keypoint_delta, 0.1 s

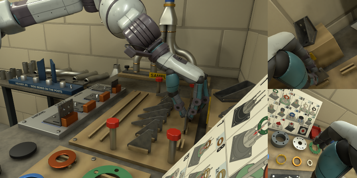R -342 -27 209, 0 100 0, 70 0 -71, 119, tips 21 -14 152, 30 130 154, 6 130 155. L 153 232 484, 15 99 -6, -91 16 38, 0, tips 21 -48 153, 29 -66 155, 6 -67 154. Base. Camera 295, 1 33 94, 100 -2 0

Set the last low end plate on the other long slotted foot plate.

R500500500 L500481500t503476491i500516493m501506497 B500500500
